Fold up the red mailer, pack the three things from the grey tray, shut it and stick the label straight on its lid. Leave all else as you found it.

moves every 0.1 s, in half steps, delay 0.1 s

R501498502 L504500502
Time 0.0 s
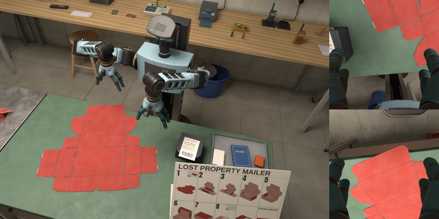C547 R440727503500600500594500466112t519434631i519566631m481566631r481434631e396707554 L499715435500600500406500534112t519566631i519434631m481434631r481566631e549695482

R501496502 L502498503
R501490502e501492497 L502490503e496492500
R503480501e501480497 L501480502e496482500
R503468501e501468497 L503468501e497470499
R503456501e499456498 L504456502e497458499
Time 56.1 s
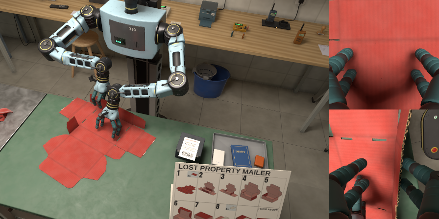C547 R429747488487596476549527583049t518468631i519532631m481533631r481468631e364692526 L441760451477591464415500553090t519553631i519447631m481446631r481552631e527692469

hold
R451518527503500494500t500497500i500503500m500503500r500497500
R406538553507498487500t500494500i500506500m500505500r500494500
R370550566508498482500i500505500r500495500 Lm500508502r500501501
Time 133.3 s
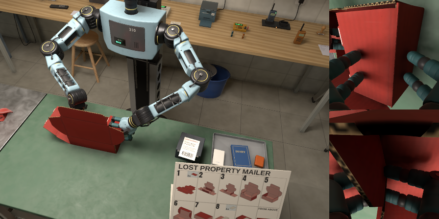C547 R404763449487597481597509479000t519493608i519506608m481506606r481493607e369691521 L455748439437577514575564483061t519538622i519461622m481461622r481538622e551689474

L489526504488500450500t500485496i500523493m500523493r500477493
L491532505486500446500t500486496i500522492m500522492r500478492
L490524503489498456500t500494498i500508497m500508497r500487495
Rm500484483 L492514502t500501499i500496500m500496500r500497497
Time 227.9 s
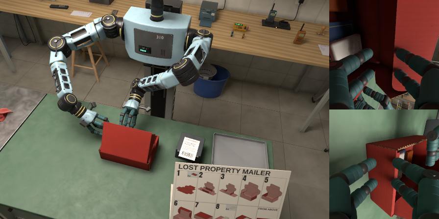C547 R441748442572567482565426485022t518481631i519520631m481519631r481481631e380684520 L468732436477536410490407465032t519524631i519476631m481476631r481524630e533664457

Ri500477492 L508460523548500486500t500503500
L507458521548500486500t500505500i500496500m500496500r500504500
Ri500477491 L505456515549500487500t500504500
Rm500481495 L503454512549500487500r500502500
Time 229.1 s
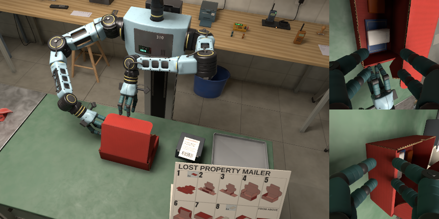C547 R441748442572567482565426485022t518481631i519519631m481519631r481481631e380684520 L470713444488588454478453415044t519531631i519470631m481470631r481530631e550651455

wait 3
L498502496
L498504494
hold
Rm500482494
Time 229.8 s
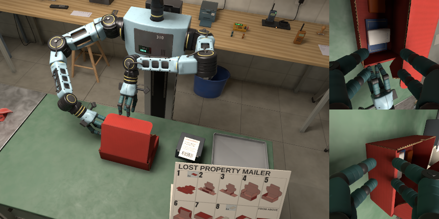C547 R441748442572567482565426485022t518481631i519519631m481519631r481481631e380684520 L470713443488588455478453415044t519531631i519470631m481470631r481530631e550651455

hold
Ri500477490 L500502496
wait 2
L496480480506500498500
Ri500477491 L491450458513500494500
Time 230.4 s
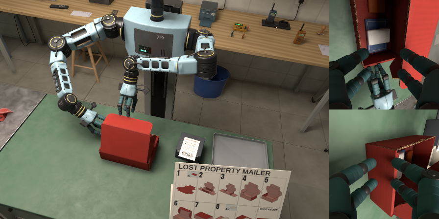C547 R441748442572567482565426485021t518481631i519519631m481518631r481481631e380684520 L470713443488588455477453415044t519531631i519470631m481470631r481530631e550652455

L481440430517500495500
Rm500483495 L475452406515500495500e478494505
L472480401510500498500e469504505
L475500406
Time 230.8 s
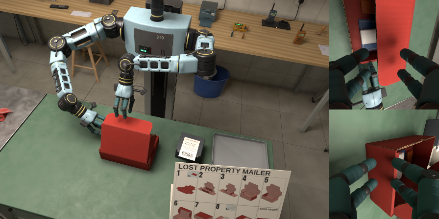C547 R441748442572567482565426485021t518481631i519519631m481518631r481481631e380684520 L467704432491592463476462411044t519531631i519470631m481470631r481530631e549650455

L485524445498500501500
Rm500483495 L499544492493500503500
L509558531485502505500
Ri500477491 L514564548479502507500
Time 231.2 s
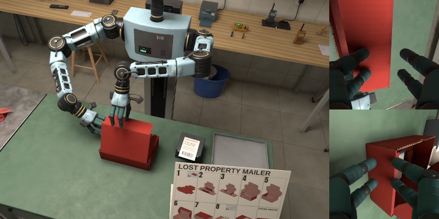C547 R441748442572567482565426485021t518481631i519519631m481519631r481481631e380684520 L465708425491592462476461411043t519531631i519471631m481471631r481530631e545653455

L516566552473500507500
L514568548469500509500m500499501
Rm500484495 L514572542467500510500t500499500
L511576530469500509500i500503500m500503500r500496500
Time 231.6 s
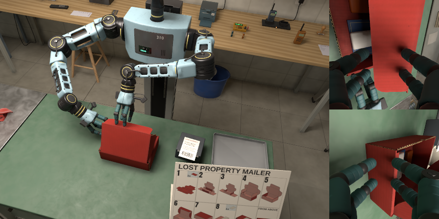C547 R441748442572567482565426485021t518481631i519519631m481518631r481481631e380684520 L467717433486584447478445419046t519532631i519470631m481470631r481533631e548654455

L507572521471500508500t500489498i500516497m500516496r500483497e476524500
L505564515473500507500t500480494i500530490m500530489r500470490e474522500
L503554507479500507500t500499500i500497500m500498500r500501500
L501544502485500505500t500507503m500488503
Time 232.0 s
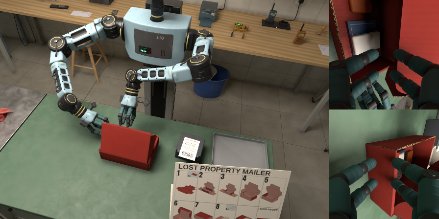C547 R441748442572567482565426485021t518481631i519519631m481519631r481481631e380684520 L468728437483573433481431430013t519518628i519489627m481489626r481513627e546658454

R501502497500500500500 L500496496502500499500t500510503
Li500492502
hold
Ri500482493m500488497
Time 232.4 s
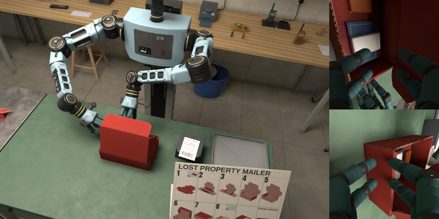C547 R441747442573566482564425486010t518481631i519508628m481515630r481481631e380685520 L468729436483572433481430431039t519528631i519473631m481473631r481527631e544659454

R498506501i500508503m500489497
Ri500518507 L502504504
R503520501505500507500i500518506m500489496 L504526509493500503500
R503532501507500512500i500512504m500490496 L506548515483500505500
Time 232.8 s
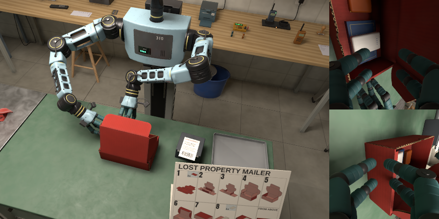C547 R441747442573566482565425486013t518481631i519510629m481516631r481481631e380685521 L468729437483572433481431430040t519528631i519472631m481473631r481528631e545658454

R503536503m500490496 L505548515483500505500
Ri500503501 L503532507
R509528500505500507500
Rm500481496
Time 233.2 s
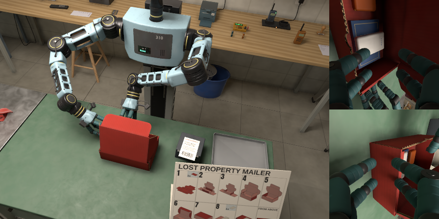C547 R439749442571568482567427485021t518481631i519518631m481525631r481481631e380684520 L468735439481566427483425436040t519528631i519472631m481472631r481528631e541662454

Rm500479496
Rm500478496
Rm500477496
Rm500476496
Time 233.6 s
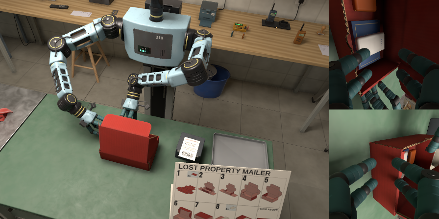C547 R440749442571568481567427485021t518481631i519519631m481525631r481481631e380685520 L468735439481566427483425437040t519528631i519472631m481472631r481528631e542663454

Rm500475495 L505500496
Rm500474495
Rm500473494
hold
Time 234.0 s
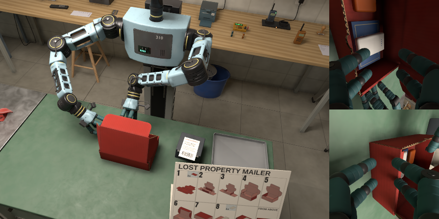C547 R440749442571568481567427486021t518481631i519519631m481524632r481481631e380685520 L468735439481566427483425437040t519528631i519472631m481472631r481528631e542662454

Rm500472493
Rm500472492
Rm500471492
R503518501507498506500m500470491 L514494503
R486496504504496505500 L538476516504500500500
R469472505497488508500m500469490 L564458527506502499500
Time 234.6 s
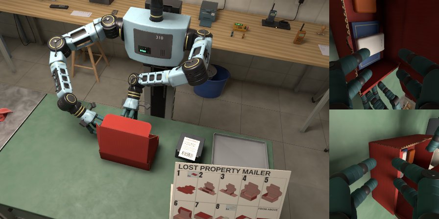C547 R440748442571568481566427486021t518481631i519519631m481523633r481481631e380685520 L469735439481566427483425436040t519528631i519472631m481472631r481528631e542662454

R454446505488478518500m500469489 L581448531510504498500
R454426500477464527500t500498500i500502500m500505500r500498500 L592448521509508496500
R463432496466450538500m500521506e497456488 L600456505510514493500
R476446489461440545500m500523506 L604466483509520492500
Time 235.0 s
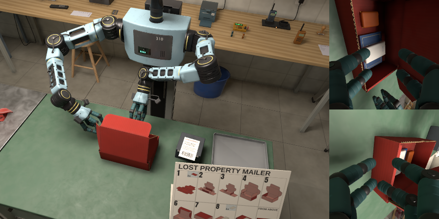C547 R433741442567573485574433501023t518480631i519520631m481501626r481480631e379681523 L482727443480570431480428433040t519528631i519472631m481472631r481528631e554656454

R483456481456436549500 L605476466509526492500
R487462480457434551500t500497500i500503500m500510501r500497500 L603482456509528492500
R488464481454434550500 L602484454510528493500
R486464482454434550500t500498500 L600482454510528493500e655512577
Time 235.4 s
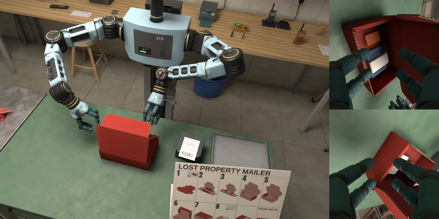C547 R429734439550585486581459543028t518478631i519522631m481520631r481478631e379676520 L499723438473574438467433433040t519528631i519472631m481472631r481528631e578651459

R487466484454434550500 L600482454510528493500e646538585
R487466484454434550500t500498500i500503500m500503501r500498500 L597482452510528493500e627554587
R488468483454434550500 L594484444508528494500e601552583
R486468482454434550500m500502500 L578482434507526495500e563534560
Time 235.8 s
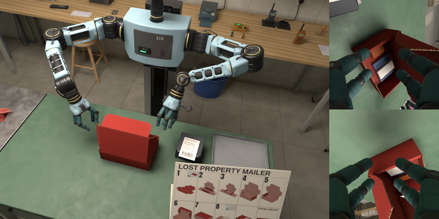C547 R426729436532592478564496577032t518476631i519524631m481524631r481476631e379672519 L515720430467579448454439436040t519528631i519472631m481472631r481528631e603655472

R486468482454436550500 L554482418505520496500e524514525
R486468482454436550500t500497500i500502500m500503500r500497500 L524480405503514497500
R486470482456436550500m500503500 L498484399
R489470474456434550500 L476486399499504498500
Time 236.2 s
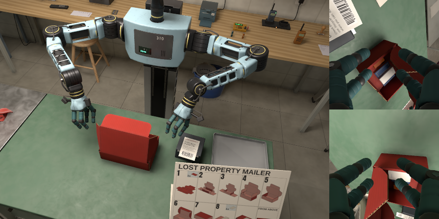C547 R424723433517591462528532591037t518473631i519526631m481526631r481474631e378669520 L523718417463581455446442439040t519528631i519472631m481472631r481528631e610659479

R495470463455436548500 L461492404
R506474449461444541500 L448496416
R519484439473462527500e516494462 L444504435e426486445
R525492441 L449506457
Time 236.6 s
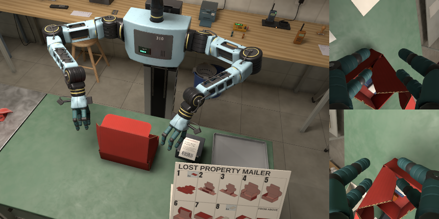C547 R423719426510584446485555582039t518472631i519527631m481528631r481472631e378669522 L517716401463582456445442440040t519528631i519472631m481472631r481528631e601656470

R520496461 L466506478
R512498482498500501500
hold
R502498504
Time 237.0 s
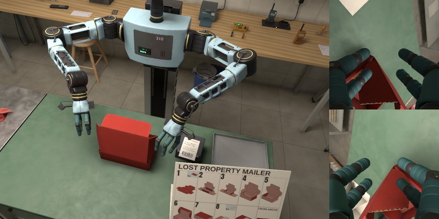C547 R426718419510582443479557579039t518472631i519527631m481528631r481472631e381668516 L512717396463582455445442440040t519528631i519472631m481472631r481528631e593655465

hold
hold
hold
R499500503 L499500503
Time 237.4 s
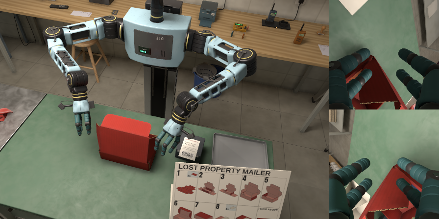C547 R426718419510582443479557579039t518472631i519527631m481528631r481472631e381668516 L512717397463581455445442440040t519528631i519472631m481472631r481528631e593655465

R499500503 L499498507
hold
hold
hold
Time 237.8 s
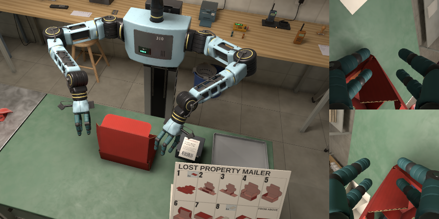C547 R426718419510582443479557579039t518472631i519527631m481528631r481472631e381668516 L512717397463581455445442440040t519528631i519472631m481472631r481528631e593655465

R522506495503502497500 L476510515504498498500
R544510492505504496500 L453520527506498498500
R554512499505504496500 L445522535506498498500
R552510508 L456516534
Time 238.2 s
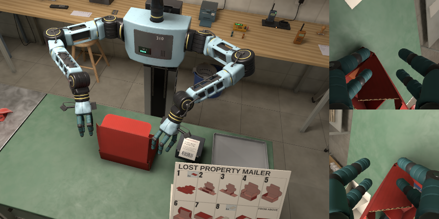C547 R430719418510583445481556580039t518472631i519527631m481528631r481472631e382668514 L507719399464582456445443438040t519528631i519472631m481472631r481528631e591654464

R546508515 L470508531
R541504515 L476502526
R537502506502500499500 L478500514503500501500
R532500499 L479500507
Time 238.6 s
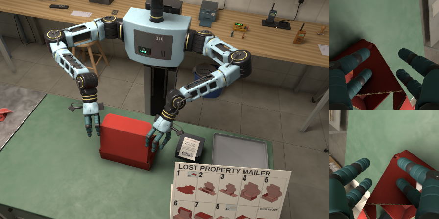C547 R437721420510583445482556581039t518472631i519527631m481528631r481472631e384669510 L502721404465583457445444438040t519528631i519472631m481472631r481528631e587654462

R522502501500500500500 L485502506500500500500
R517506510494500502500 L495504513494500502500
R512512523486500504500 L502512525485500505500
R511520535478500505500 L509520535476500506500e524508509
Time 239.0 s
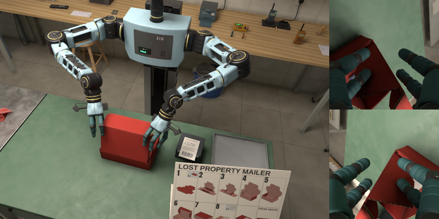C547 R441721420510583445482556581039t518472631i519527631m481528631r481472631e385669508 L500721405464583456445444438040t519528631i519472631m481471631r481528631e585654461

R511528541470500506500 L510528544471500508500m500502500
R512536543466500508500 L511536545467500510500
R514542542466500508500m500499500 L510540544467500510500
R512546538469500509500 L509544540469500509500
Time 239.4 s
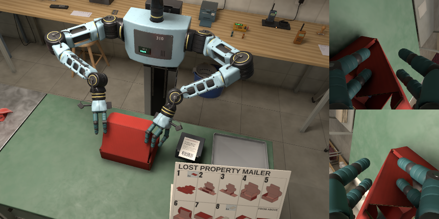C547 R442726426507573432479568571039t518472631i519527631m481528631r481472631e382672513 L501726411461573444448432448040t519528631i519472631m481472631r481528631e590657463

R510546533471500508500 L508546534472500510500
R507544527475500507500 L507544527475500508500
R506532519482500503500 L505532517483500505500
Rm500501500 L504518509
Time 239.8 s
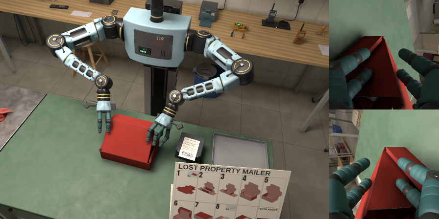C547 R443733431504561421476577559039t518472631i519527631m481527631r481472631e381679517 L502733416458562433451423460040t519528631i519472631m481473631r481528631e594666464

L502506504496500502500
L501502502
hold
Rr500501499 Lr500499501
R493488509502504499500m500501500 Lm500499501
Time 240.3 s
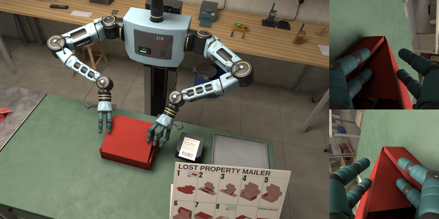C547 R443734431504559420476579557039t518472631i519527631m481527631r481472631e381681518 L503734416458559432451421462040t519528631i519472631m481473631r481528631e594669464

R478466525505510496500
R475450537509518492500t500498500i500503500m500504500r500498500 Lr500499500
R482446545515528489500m500503500
R497452543519534488500m500502500
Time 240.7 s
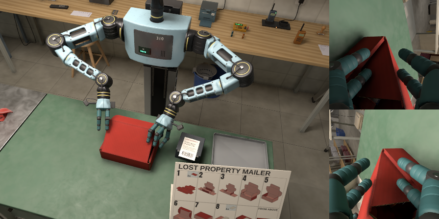C547 R441731434502561421480578560040t518472631i519528631m481529631r481472631e379679521 L503734416458559432452421462040t519528631i519472631m481472632r481529632e595669464

R507460541522536486500 Lm500500499r500498499
R512462538522536486500t500497500i500503500m500502500r500497500e514478466
R515464539522538486500e516476461 Lr500497499
R524466535524536485500m500502500
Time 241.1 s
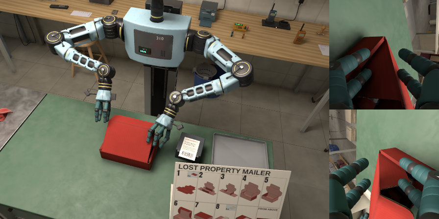C547 R441724441493570429498571570045t518469631i519530631m481531631r481470631e379676519 L503734416458559432452421462040t519528631i519472631m481472631r481529631e594669464

R537468525527532486500
R560476509531526487500
R585484489535516489500 Lr500497499
R604494474535508489500
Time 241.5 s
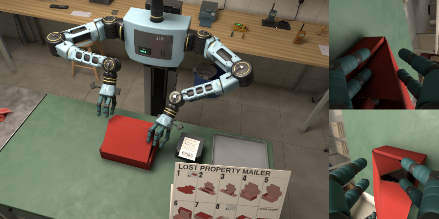C547 R446719446486580442517560578049t518467631i519532631m481533631r481468631e384673510 L503734416458559431451421462040t519528631i519472631m481472631r481529631e594669464

R613502469534502492500
R608506468529500492500 Lm500501500r500496499
R595508472523498492500
R569514479509498496500 Lr500496500
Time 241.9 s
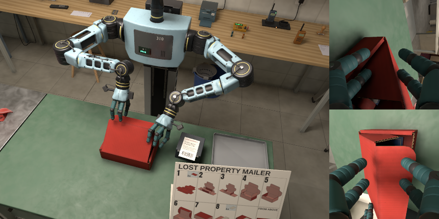C547 R463719442488590459523543588049t518467631i519532631m481533631r481468631e399672494 L503734416458559432452421462040t519528631i519472631m481472631r481529631e594669464

R538522488492500501500
R515534494
R502544495497500499500
R498546494 L499500503m500501501
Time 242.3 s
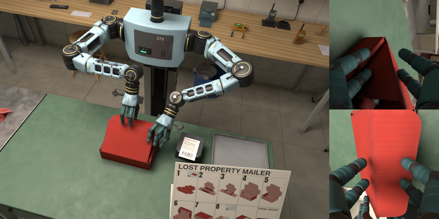C547 R472723439489591460523541588049t518467631i519532631m481533631r481468631e407674488 L503734416458559432452421462040t519528631i519472631m481472631r481529631e594669464

R495542493497498499500i500501500 L503500501r500496499
R496532495486500502500t500503499i500495499m500495499r500505499 L506498499m500502500
R497524499478500505500t500507499i500489498m500490499r500510499 L511494500r500501500
R499518503475500507500 L516486502m500503499r500503500
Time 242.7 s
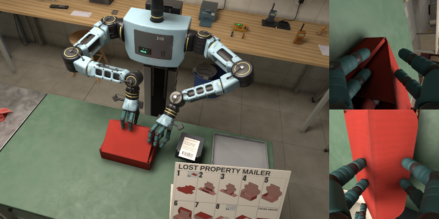C547 R472729437489591459523542588049t518467631i519533631m481533631r481467631e407677489 L504734416458559432451421462040t519528631i519472631m481470632r481525631e595669464

R499514503475500507500t500506500i500491499m500492499r500508499 L528476503
R500516504475500507500m500494499r500507499 L535468505m500501500
R498520505476500506500 L538464507m500499500
R500526509476500506500 L530470509m500499500
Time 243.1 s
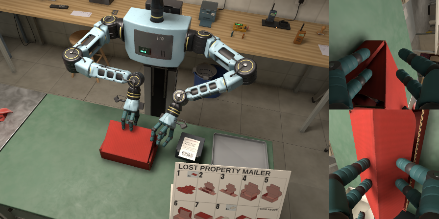C547 R472732437486584447521555581036t518473631i519525630m481526630r481474630e407679489 L507731416458559432452421462040t519528631i519472631m481473631r481528631e599667467

R501528513476500506500t500501500i500498500m500499500r500503500
R501524513481500506500t500499500i500501500m500501500r500501500
Ri500502500m500502500r500499500
R500506504t500498500m500503501r500499500
